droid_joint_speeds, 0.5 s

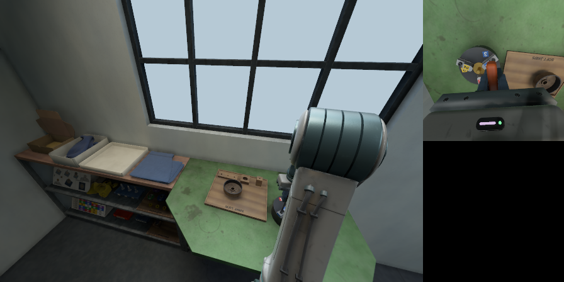R joints 26 15 -13 119 5 46 -26, 387 -247 173, 0 0 -100, 27 96 0, 15. Torso joints 523. Base. Camera 12 137 736, 84 -13 -53, -15 -99 0

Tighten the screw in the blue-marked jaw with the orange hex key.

[0.32, -0.01, 0.36, 0.00, -0.13, 0.00, -2.07, 1.00, 0.000, 0.000, 0.000, 0.000]
